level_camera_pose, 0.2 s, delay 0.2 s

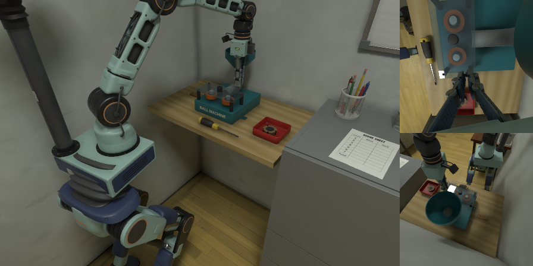R 157 452 1043, -1 100 0, 47 1 89, 8. Base. Camera 1425, -1 57 82, 100 2 0
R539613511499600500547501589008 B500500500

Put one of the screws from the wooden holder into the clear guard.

R543617511500600500550500586007
